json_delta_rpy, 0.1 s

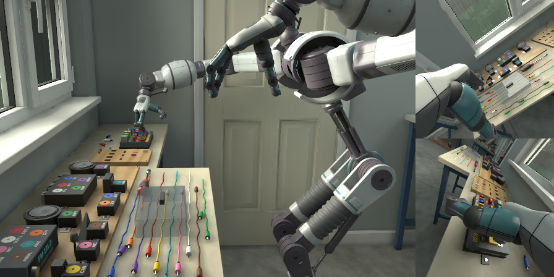R 760 -394 43, 0 3 -100, 23 97 3, 0, tips 116 60 78, 26 78 136, 9 54 93. L 361 582 369, 0 0 -100, -100 0 0, 119, tips 22 14 152, 30 -130 154, 6 -130 154. Base. Camera 444 1503 487, 0 -97 -25, -100 0 0

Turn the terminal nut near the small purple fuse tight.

{"right": {"position": {"x": -0.4, "y": 1.9, "z": -0.2}, "rotation": {"roll": 0.1, "pitch": 0.0, "yaw": 9.7}}}
